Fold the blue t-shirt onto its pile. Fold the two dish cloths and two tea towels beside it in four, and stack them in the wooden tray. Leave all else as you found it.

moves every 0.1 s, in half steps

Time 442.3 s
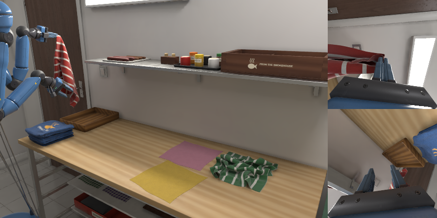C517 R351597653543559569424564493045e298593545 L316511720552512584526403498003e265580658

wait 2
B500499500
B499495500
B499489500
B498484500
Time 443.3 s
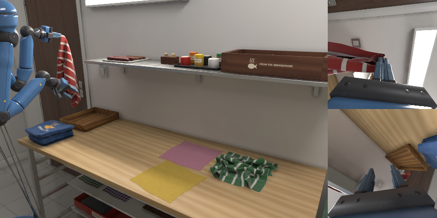C517 R363597644543559569424564493045e309593536 L328511711552512584526403498003e275580649

B495462500
B495458500
B495455500
B495452500
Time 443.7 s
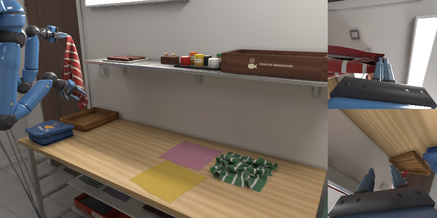C517 R378597631543558569424564493045e323593524 L343511698552512584526403498003e290580638

B494450500
B494448500
B494447500
B494447500
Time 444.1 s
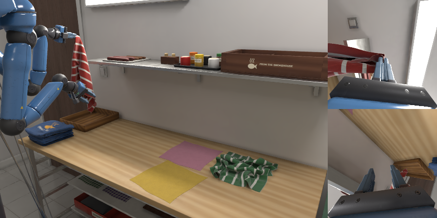C517 R396597616543559569424564493045e341593510 L362511683552512584526403498003e308580623

B493448500
B493449500
B494450500
B495451500
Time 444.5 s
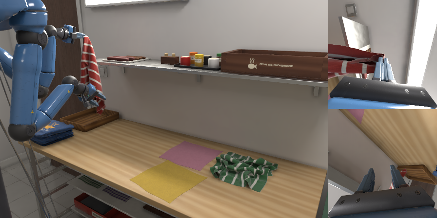C517 R412597603543558569424564493045e359593495 L378511670552512584526403498003e326580608

B495454500
B495457500
B495460499
B496464500
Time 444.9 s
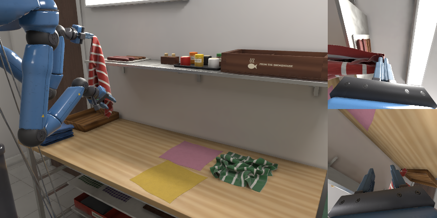C517 R430597590543559569423564493045e375593482 L395511657552512584526403498003e342580596

B496469500
B497473500
B497478500
B498483500
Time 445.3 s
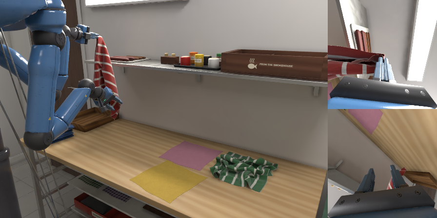C517 R438597583543558569424564493045e384593475 L403511650552512584526403498003e351580588

B498488500
B499493500
hold
hold
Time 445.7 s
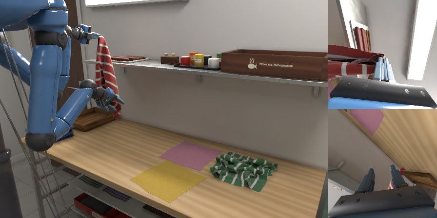C517 R440597581543558569423564493045e387593472 L406511648552512584526403498003e354580586

hold
hold
hold
hold
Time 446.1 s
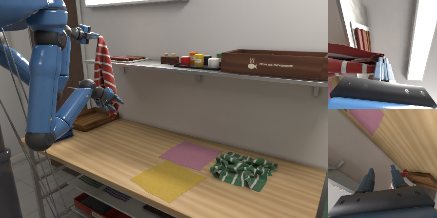C517 R440597581543559569424564493045e387593472 L405511648552512584526403498003e354580586

hold
hold
hold
hold
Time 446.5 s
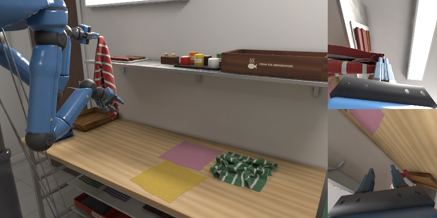C517 R440597581543558569424564493045e387593472 L405511648552512584526403498003e354580586

hold
hold
hold
hold
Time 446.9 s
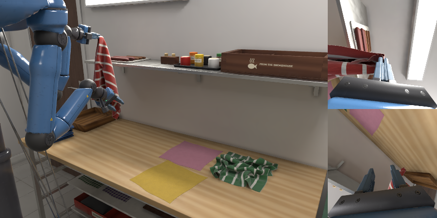C517 R440597581543559569424564493045e387593472 L405511648552512584526403498003e354580586

hold
hold
hold
hold
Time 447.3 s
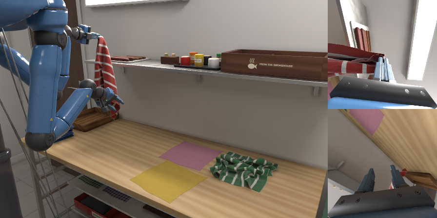C517 R440597581543559569424564493045e387593472 L405511648552512584526403498003e354580586

hold
hold
hold
hold
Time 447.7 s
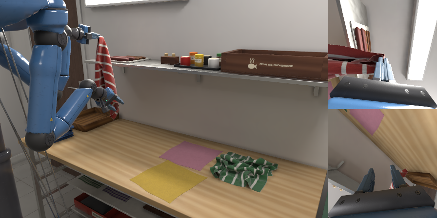C517 R440597581543559569424564493045e387593472 L405511648552512584526403498003e354580586

hold
hold
hold
hold
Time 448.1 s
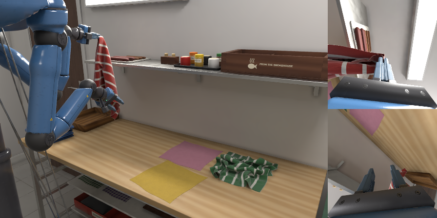C517 R440597581543559569424564493045e387593472 L405511648552512584526403498003e354580586

hold
hold
hold
hold
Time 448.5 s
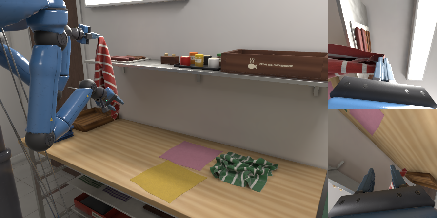C517 R440597581543559569424564493045e387593472 L405511648552512584526403498003e354580586

hold
hold
hold
hold
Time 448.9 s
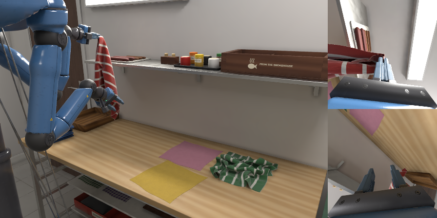C517 R440597581543559569424564493045e387593472 L405511648552512584526403498003e354580586

hold
hold
hold
hold
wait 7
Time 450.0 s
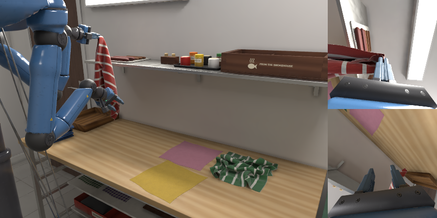C517 R440597581543559569424564493045e387593472 L405511648552512584526403498003e354580586

R501504511505500502500 L501498497
R502512526508502503500 L502496495500502500500
R504518538513502504500 L501494493
R503522550520502508503 L503492492500504500500
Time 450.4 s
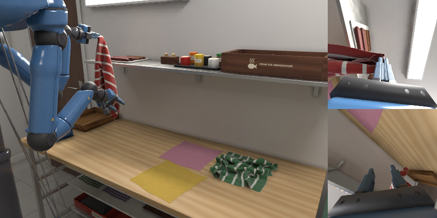C517 R440598585543556571423563497045e388594474 L406510647553513584526403498003e354579586

R504528561525502509500 L505488488502506499500
R501532567529502512500 L504488487502506499500
R499534568530500514500 L503488485500506500500
R497534564530500514500 L503488485500506500500
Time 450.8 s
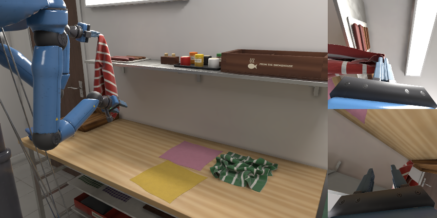C517 R441606601539543582417555511048e390595479 L407508644557512581526403497003e356578586

R495532559531500516500 L503488485500506500500
R493530556531500516500 L503488485500504500500
R492530549530500518500 L506486486500504500500
R490528546530498518500 L506486486500506500500
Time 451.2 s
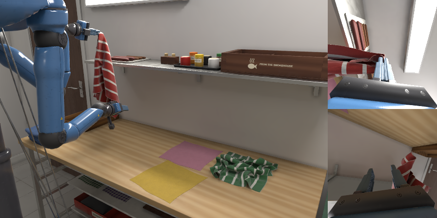C517 R440613613535527590411540523048e393597485 L408505641560513579526403496003e359576586

R490528541528498519500 L505488484500506500500
R488526538528498519500 L503488485502506499500
R486520530524496517500 L502490487502506499500
R491516518518498513500 L502492490
